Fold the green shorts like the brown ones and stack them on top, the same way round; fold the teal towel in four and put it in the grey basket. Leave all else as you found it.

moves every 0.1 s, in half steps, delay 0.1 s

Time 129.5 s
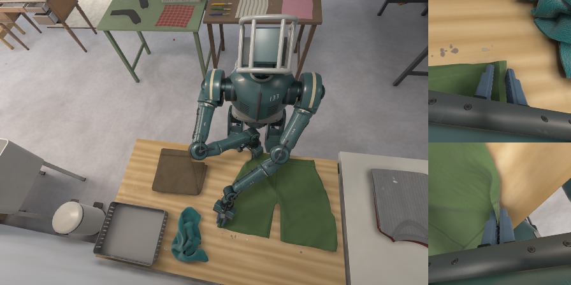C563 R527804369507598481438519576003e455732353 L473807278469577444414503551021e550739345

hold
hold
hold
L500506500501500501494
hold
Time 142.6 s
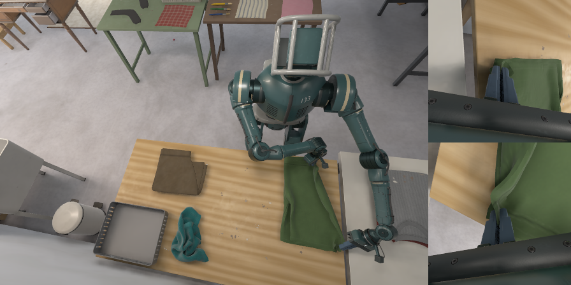C563 R608802354516598490414509450003e527733348 L617801248443578473420454537003e649737334

R487478502503508500500 L469456509497498494500e543482516
R486476503503508500500 L465452510497500494500e534476508
R484476504503508503500 L463450509496500493500e527476507
R483476503504510501500 L463450509496498493500e521476504
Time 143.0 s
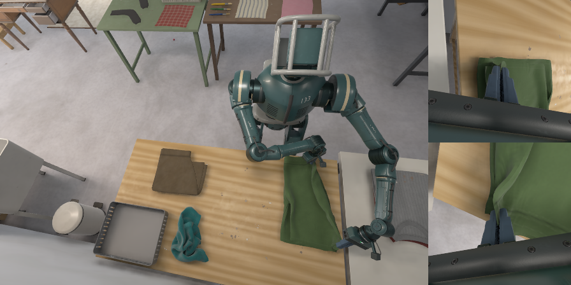C563 R605797354516598490411510456003e524731346 L610791249447580471417459537003e658734337

R483476503503510500500 L463450509497498494500
R482476504503508500500 L462450507497500494500
R482476504503508500500 L460452506496500496500
R480476503503508500500 L463452506496500496500
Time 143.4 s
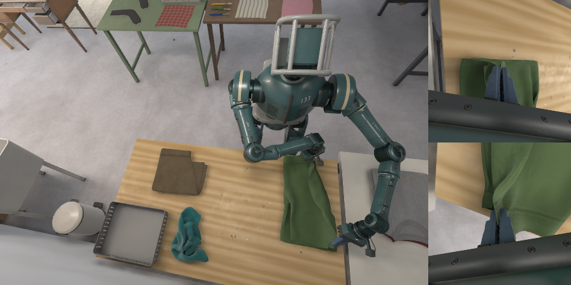C563 R602791355515599492408511462003e520729345 L602780251451581467415464538003e661729337

R482478502503506500500 L462452507497500494500
R482478502501508501500 L459450508497498494500
R480478503501508501500 L459454508497498494500
R479478504503508500500 L459456508497500494500
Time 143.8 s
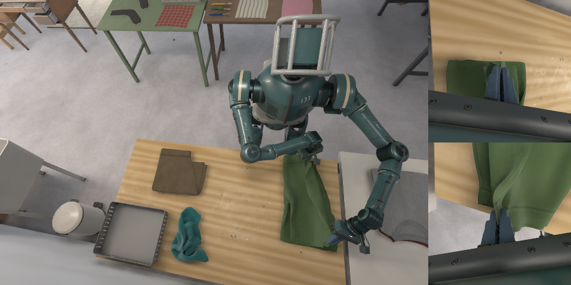C563 R597786356514599492406511468003e517727344 L593769253455582464413469538003e660724335

R477478503503508500500 L456456508497500494500
R475478503503508500500 L453458508496500493500
R475480503503508500500 L452462509496500493500e479474482
R473480505503508500500 L449466509497498494500
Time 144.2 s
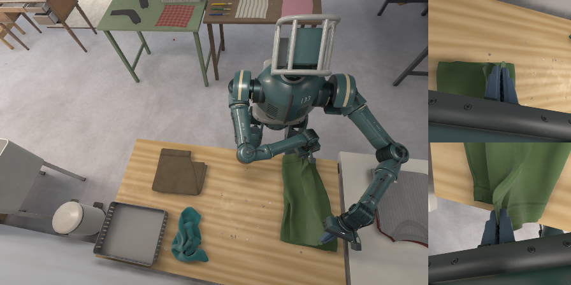C563 R592781357514599493404512473003e512725343 L583759255459583462411474538003e657720332

R472480503501508501500 L448468508497498494500
R472480503503508500500 L444470509497500494500
R470482505503506500500 L444470509496500496500
R468484505501506501500 L445474511496498496500
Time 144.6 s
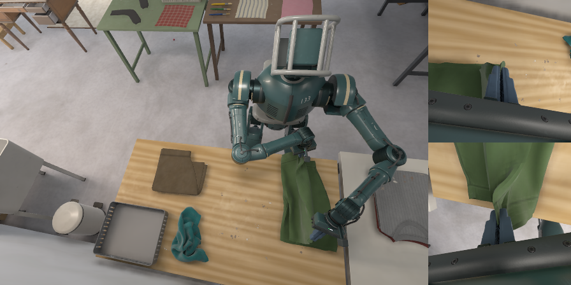C563 R586777357514599494403512479003e506723342 L571753257463584460410478538003e650716328

R469484503501508501500 L445476511497498494500
R469484503503508500500 L444478509497500494500
R468486505503506500500e466500503 L442480508496500493500
R468486505503506500500e468502505 L441482509497498494500
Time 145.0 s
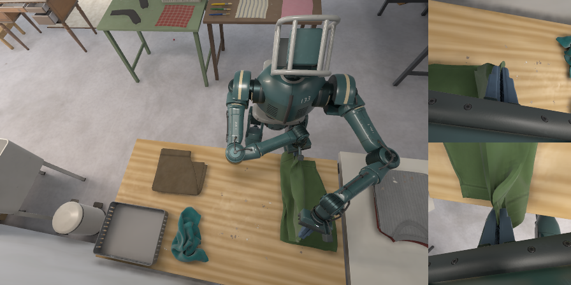C563 R579773358513599495402512484003e499722342 L559747259466584457409483538003e641713325

R470488505503508500500 L446484509497498494500
R473490505 L452488509496500496500
R477492503501504501500 L463492506497500497500
R484494502501504501500 L473494505
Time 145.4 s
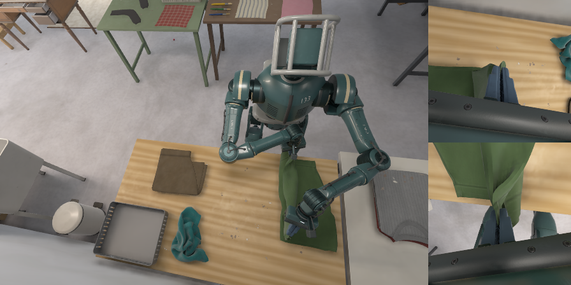C563 R572771359513599495401513488003e493722343 L548744261470584455408487538003e630710322

R492496500 L484496502
hold
hold
hold
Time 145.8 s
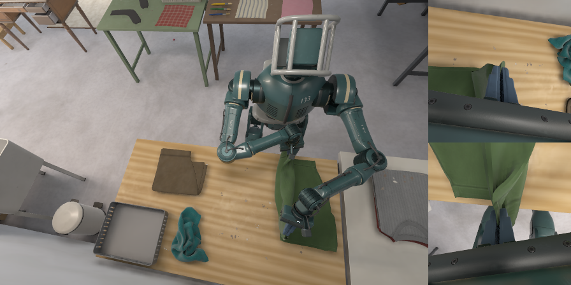C563 R571770359513599496401512490003e491721343 L545744262470584455408488537003e627709322

hold
hold
hold
hold
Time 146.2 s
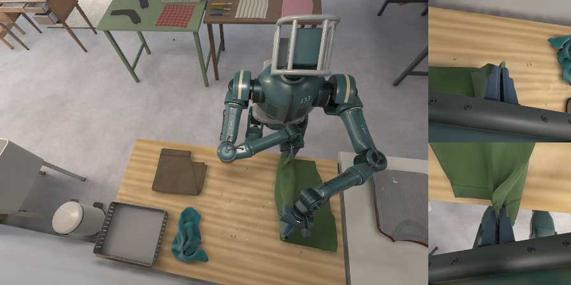C563 R571770359513599496401512490003e491721343 L545744262470584455408487537003e627709322

hold
hold
hold
hold
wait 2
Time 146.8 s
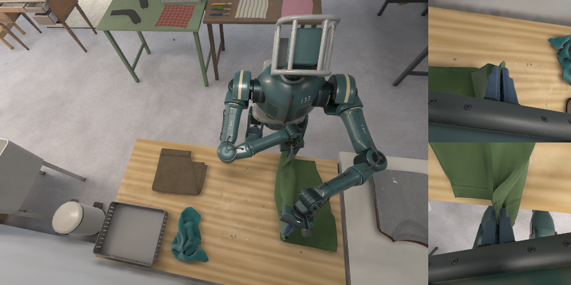C563 R571770359513599496401512490003e491721343 L545744262470584455408487537003e627709322

hold
L500494500
L501488499
L501486499
L503486500
L503486500e503486500
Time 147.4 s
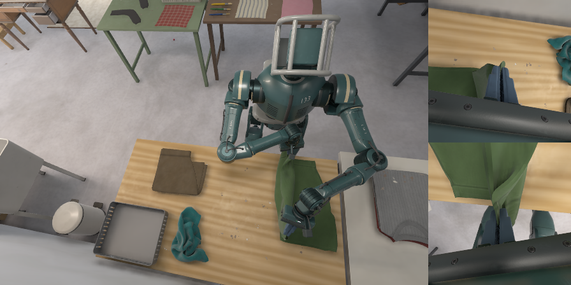C563 R571770359513599496401512490003e491721343 L545742261470584455408487537003e627709322

L501488499
L501492499
hold
hold
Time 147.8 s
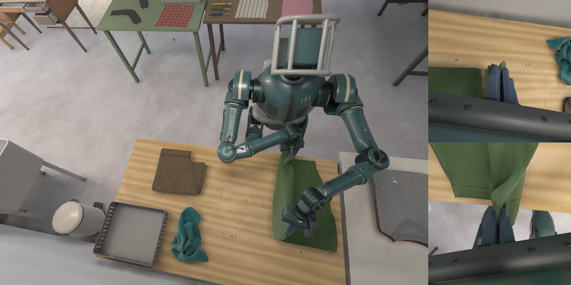C563 R571770359513599496401512490003e491721343 L546740261470584455408487537003e627706322

hold
hold
hold
hold
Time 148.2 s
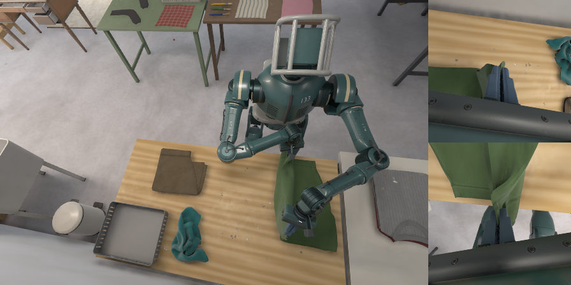C563 R571770359513599496401512490003e491721343 L546739261470584455408487537003e627706322

hold
hold
hold
hold
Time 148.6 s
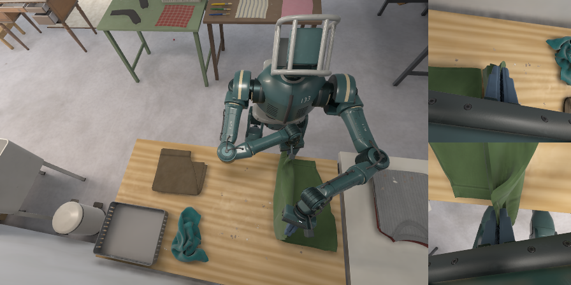C563 R571770359513599496401512490003e491721343 L546739261470584455408487537003e627706322

hold
hold
hold
hold
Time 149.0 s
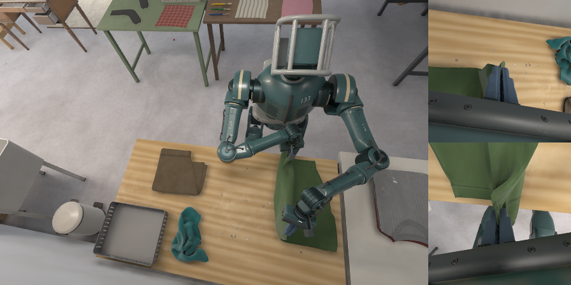C563 R571770359513599496401512490003e491721343 L546739261470584455408487537003e627706322

hold
hold
hold
hold
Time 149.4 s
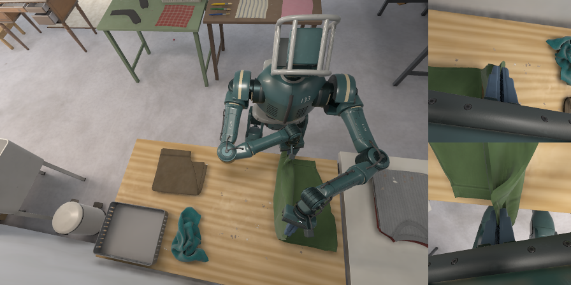C563 R571770359513599496401512490003e491721343 L546739261470584455408487537003e627706322

hold
R506502500 L506506500
R511504500500498500500 L514514497501500501500
R517508500500496500500 L523522494503500503500
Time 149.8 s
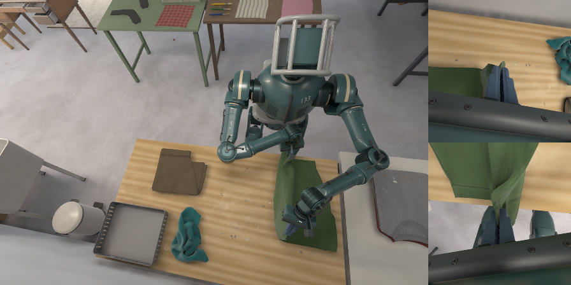C563 R571770359513599496401512490003e491721343 L546740261470584455408487538003e628707322

R521510498499496499500 L530526493501502504500
R525512497499496499500 L537530494503502506500
R528514497497494500500 L542532494504500507500
R531514497497494500500 L544530492504502507500
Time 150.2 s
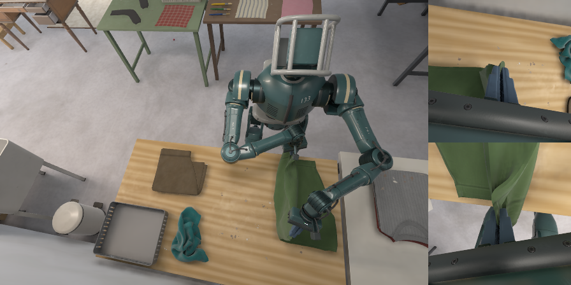C563 R576772359513599495402513487003e495722343 L552746260467584457409484538003e634711323

R530514495499494499500 L545526491503502506500
R527514495500494500500 L547526492503502506500
R527514495499496501500 L545526494503502506500
R528514497497496500500 L547524492503500506500
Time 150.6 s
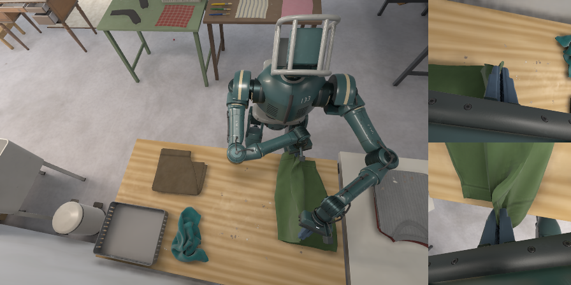C563 R582776358513599495402512482003e502723342 L562752258463583459410478538003e643716325

R528514497497494500500 L548524491504500507500e536508515
R527514495499494499500 L547526492504502507500
R524514495499494499500 L547526492503502506500
R524516495497494500500 L544528492503502506500
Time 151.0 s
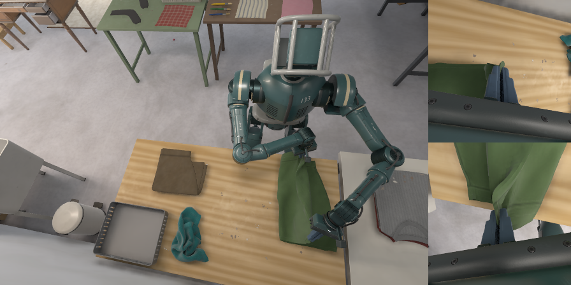C563 R588779357513599493403512478003e508724342 L573758256458582462412473539003e650718329

R525516497497494500500 L541530492504502507500
R524518498497494500500 L542534494504500507500
R521518498497494500500 L542534491504500507500
R521518498499494499500 L541534492503502506500
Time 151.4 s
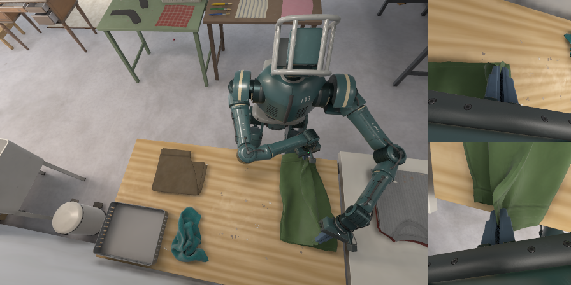C563 R594783356513599492404511473003e513726343 L582764254454581465414468538003e656722332

R520518497499494499500 L538536493503502506500
R520520497497494500500 L538538493504502507500
R520520497497494500500 L537538494504502507500
R518520498499492499500 L537540494504500507500
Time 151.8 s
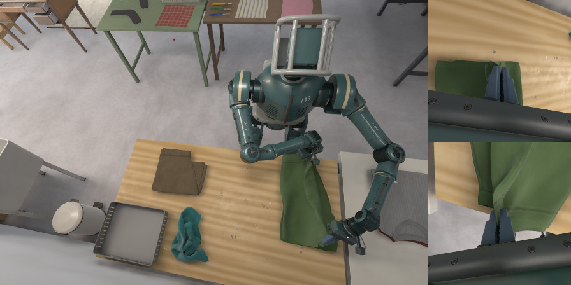C563 R598787355514599491406511469003e517727344 L591772253450580468416463539003e658727335

R517520500499492499500 L534540494503500506500
R517522497497494500500 L530542493501502507500
R517522497497494500500 L528544494504502507500
R516524498497494500500 L525546494504502507500
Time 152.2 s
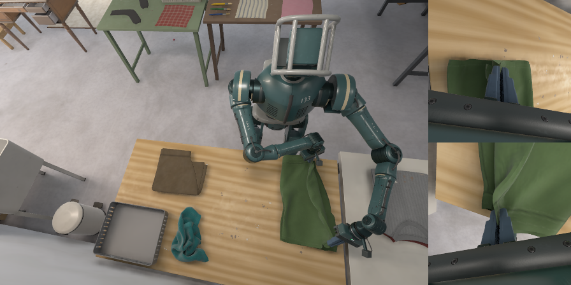C563 R602792355515598490407510464003e521729345 L599782251445578470418457539003e658731336

R514524500497494500500 L524546495503502506500
R513524498499494499500 L523548494503500506500
R511524497500494500500 L521548493503500506500
R510522498499494501500 L516546496503502506500
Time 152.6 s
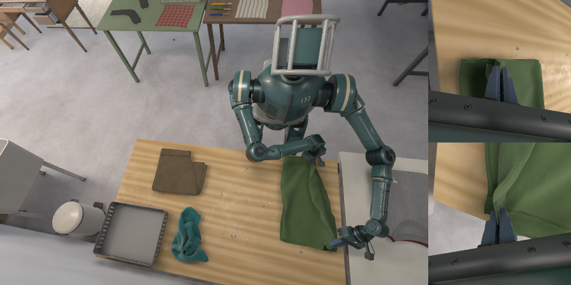C563 R605797354515598489409510460003e524731346 L604792250441576473421452538003e654736336

R508520500497496500500e509516508 L514542497
R507516499 L511532497501500501500
R504512499499498499500 L507522499503500503500
L503512500
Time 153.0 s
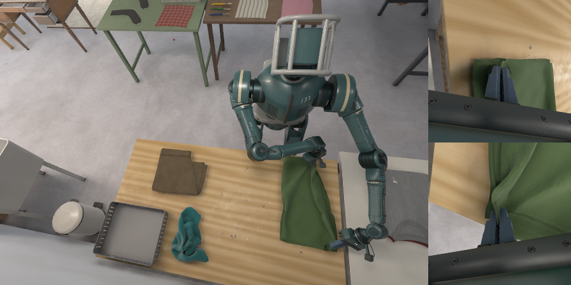C563 R607802354515598488410509457003e526734348 L607801249439575475423449538003e648739335

R500502500500498500500
R500500500 L500500500
hold
hold
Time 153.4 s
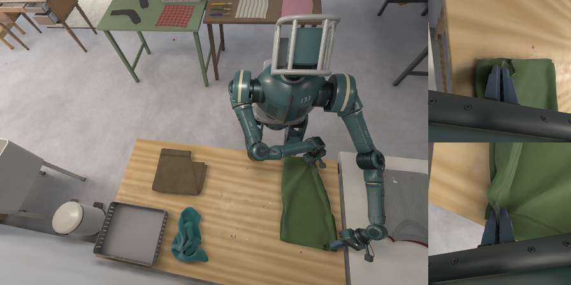C563 R607802354516598488411509456003e526734348 L608803249438575476423448537003e646739334

R500500500500500500523 L499500499500500500524
hold
L500500500
hold
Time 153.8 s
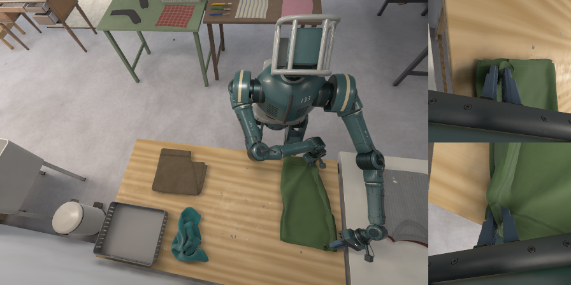C563 R607802354516598488411509456015e526734348 L608803249438575476423448537014e646739334

hold
hold
hold
hold
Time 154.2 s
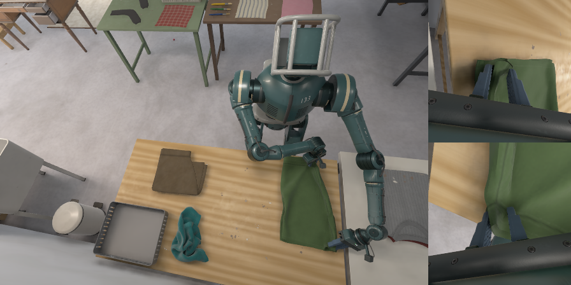C563 R607802354516598488411509456026e526734348 L608803249438575476423448537027e646739334

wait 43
L500500500499498496500
R501500499 L501498501497496492500
R504500499 L506498500497494486500e530490507
R507498499 L510498498497490480500
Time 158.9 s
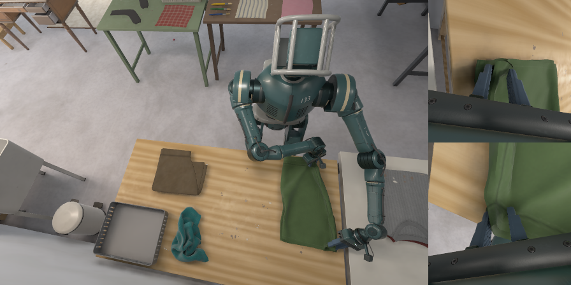C563 R607802354516598488411509456026e526734348 L608803249441576474421451537027e648739335

R514498494503504494500 L520500503497488477500
R523494488505510486500 L533502507498490476500
R515484484508516486500 L540504508500490477500
R501472482508518491503 L538504509498492482500
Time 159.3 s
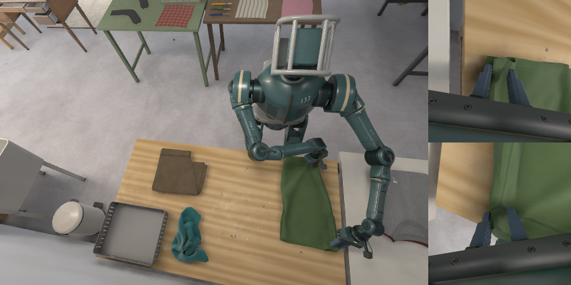C563 R611802352520597490410514459026e526735348 L612803250457584468411466531027e656736337

R487460485506518497500 L530502507498494487500
R479448490504518501500 L520500505500496492500
R473442490503516503500 L513500504500496494500
R470444493504514504500 L510500504500498494500
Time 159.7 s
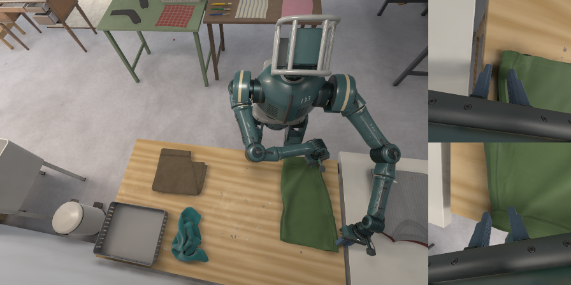C563 R608793349522597491406519473029e522732346 L619803251468588465407476527027e660734338

R467446493504514504500 L509500503499498493500
R466448492504514504505 L507500504499498493500
R463450489504514504500 L507500504
R462452491504512504504 L506500503500498497500
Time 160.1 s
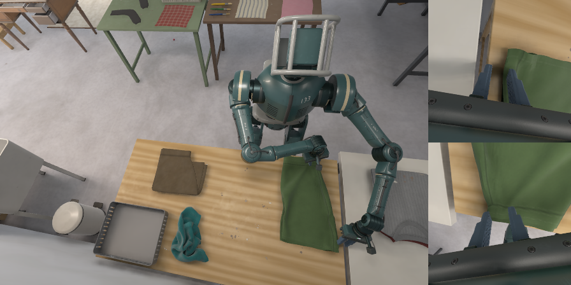C563 R601781347519598492403517484032e516726343 L621803252473589464405481526027e662733339

R459454491504512504500 L504502504
R456454491504512504503 L504500504500498497500
R455456492503510503500e462486496 L504500504
R453458493503510503500 L503500503500500497500
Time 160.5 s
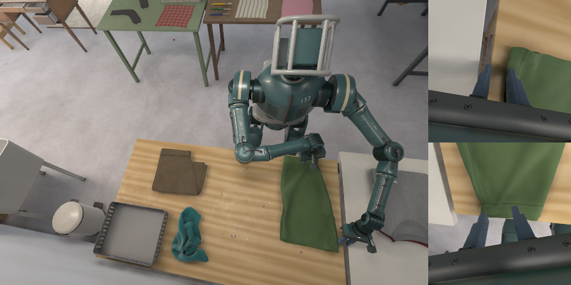C563 R592770345515599494401515494039e509721341 L622803253475590464404483524027e663732340

R450460493504512504500 L503502503500500497500
R450462491504512504505 L503500503
R449464492504510504500 L503500503499498499500
R448464494504510504500 L503500503500498497500
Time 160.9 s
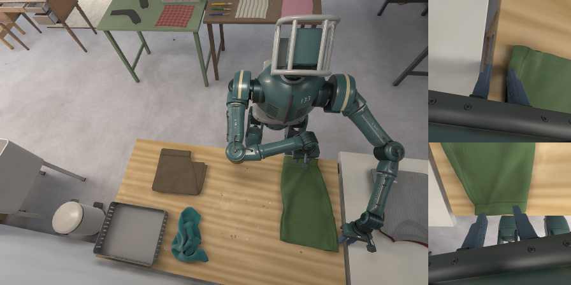C563 R581761344513599495401513503044e500717341 L623803253476590463404485524027e663732340

R445466494503512503500
R445468494503510503505 L501500501
R449474495504510504500 L501500501500500497500
R455476495503508503500 L501500501
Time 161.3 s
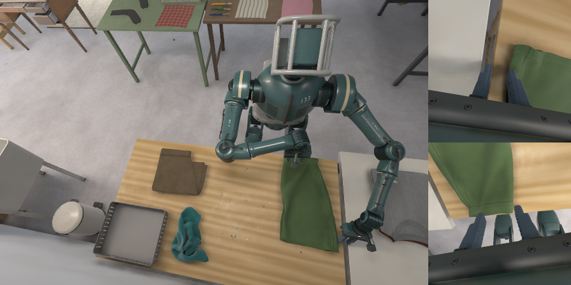C563 R569753343511599497401511511049e489713342 L623803254478590463404486523027e664732340

R463482498503506503500 L499500501499498499500
R472488497503504503500
R486496497501502501500
R497498500
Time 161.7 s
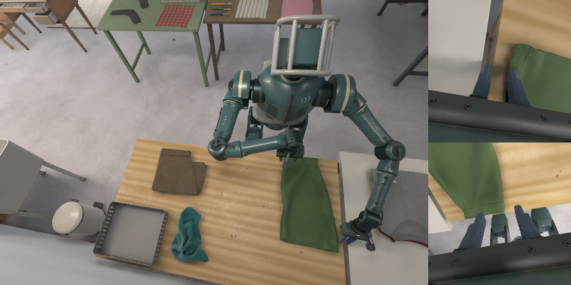C563 R561749342509600499402509516049e482711344 L623803254480590462403487522027e664732340

hold
hold
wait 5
R500502497 L501488501501500499503
R500506492500500500504 L504474504503500497508
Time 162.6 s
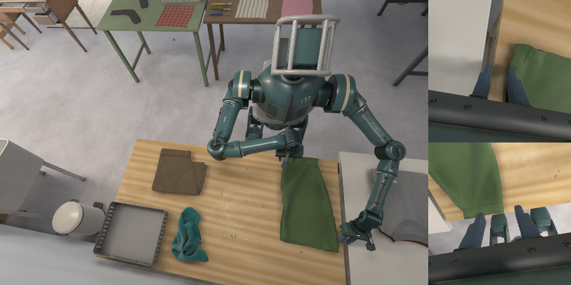C563 R560749342508600499402509517049e482711344 L623803254479590462403487522027e664732340

R500508486 L507460507506498494500
R501510482500500500506 L510448510508498494507
R503512477 L510440518508498494500e517464500
R503514475499500501500 L506436525510498493505
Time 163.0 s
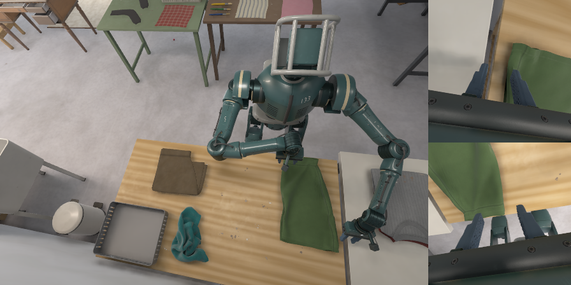C563 R560750339509600499402509517056e482712344 L625795255483592466403490521042e666728340

R503514472496500501500 L502436533510498493500
R503514472494502503504 L499440538510498493504
R503512472496502504500 L498442545510498493500
R504512470496500504500 L495446548510500496504
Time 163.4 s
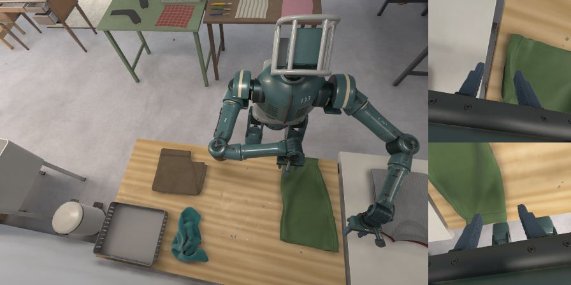C563 R561753333507600497402508517060e483712344 L625781262489595472402494519051e671720342

R504514470494500503500 L494452552510500496500
R502516469494500503505 L494458558510498493505
R502518466494500503500 L492466565511498491500
R501520462494500506500 L494476569511498494503
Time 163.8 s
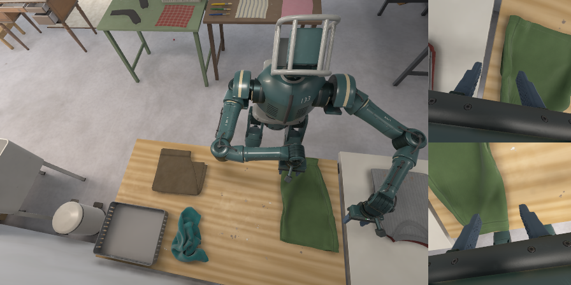C563 R562756326504600493402505517065e486713343 L624770274494597478402497518060e675716345

R501524459494500506500 L494488572510500496500e521484521
R501526459493500504504 L494498572507500499500
R500526463493500504500 L495500568506500500500
R497526466496500504500 L496502561
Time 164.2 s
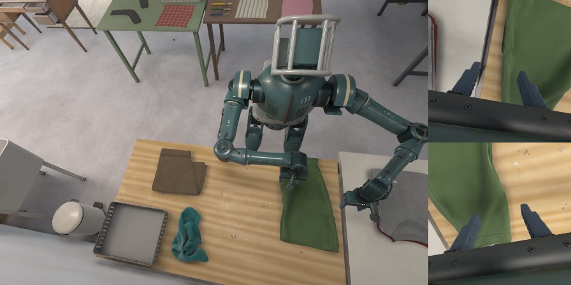C563 R562762318500599489401502517069e489714343 L623766290497599484401500517063e680713350

R498520473497500503500 L499502547503500500500
R498514482 L499502533503500500503
R500508492 L497500517
hold
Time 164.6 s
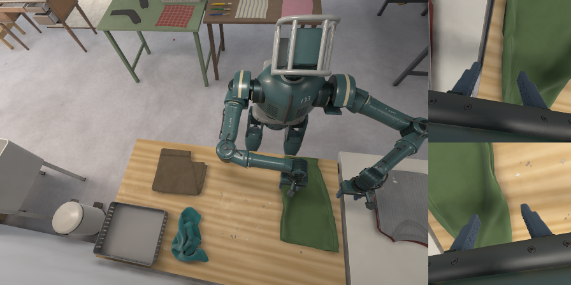C563 R561766312498599487401500517069e490715342 L623766300497599486401500517063e683713355

R500500500499500501500
hold
hold
hold
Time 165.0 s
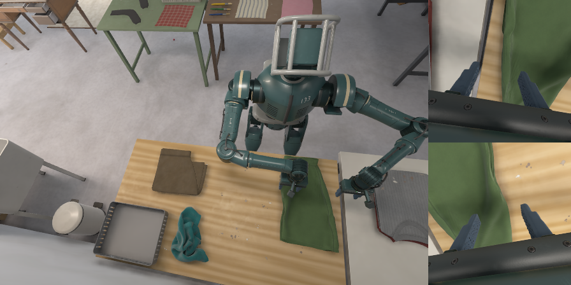C563 R561766311497599486401500517069e491715342 L623766301497599487401500517066e684713355

R500510497501500499500 L499510496503502500500
R500522492503500497497 L496522493504504501496
R501536487506500494500 L491536489506506503500
R501546484506500491496 L490546485507506504497
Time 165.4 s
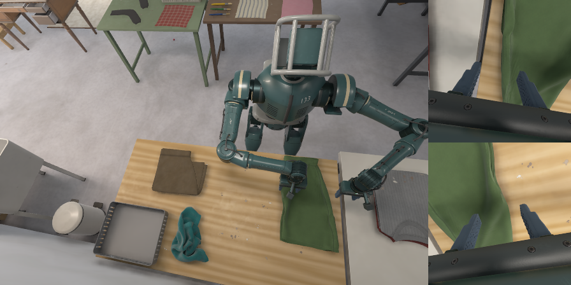C563 R561770310499599488401501517066e491716342 L622769300496599489402499519062e683713354

R500556483506500491500 L488556483509508503500
R500560483507500493497 L488562483510510504497
R501564487508500491500 L490564485510510504500
R503564489508500491500 L493562487510510504500
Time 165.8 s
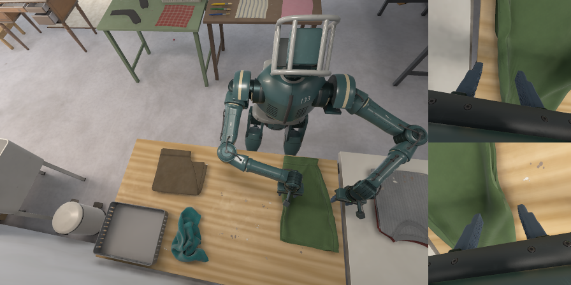C563 R561782307505600493402506517059e491723344 L619782296493600497403494525056e679718350

R501564490507498493500 L493564490509508506500
R501564493504498493500 L493564493507506504500e481520487
R501560496 L496560496e483516489
R503552497501500499497 L497552497500502500497
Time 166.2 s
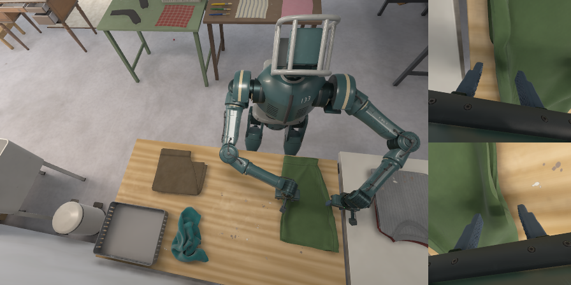C563 R562795305510599498402511517059e492730346 L618795294490599503405490530056e674724346

R503540500500500500500 L499540499
R501528499 L500530500
R500516500 L500514500
L500504500
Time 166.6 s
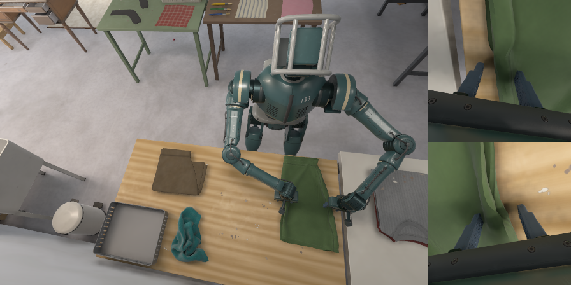C563 R562805304511599498402511517059e495735347 L617805294490599504405489531053e672727345

hold
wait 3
R500502500 L500502500
R500506500 L500506500
R500510500 L500510500
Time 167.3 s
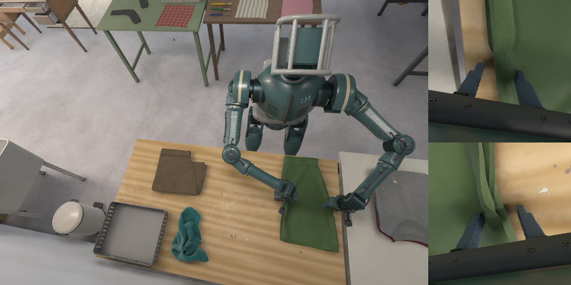C563 R562805304511599498402511517056e495735347 L617805294490599503405490531053e672727345

R500510500 L500512500
R500508500 L500512500
R500506500 L500512500
R500506500 L500512500
